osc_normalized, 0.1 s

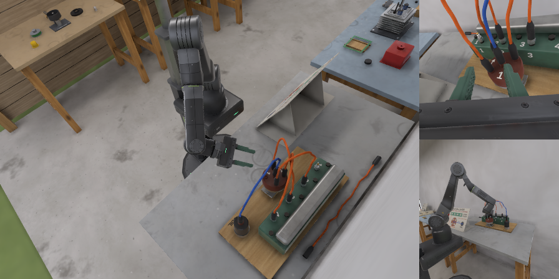R 493 -184 1078, 70 59 -41, 51 -81 -30, 44. Base. Camera 873 -585 1976, -50 32 -80, 68 72 -14

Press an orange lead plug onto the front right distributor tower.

[-0.022, 0.067, 0.096, 0.044, 0.075, -0.069, 0.21, 0.000, 0.000, 0.000]
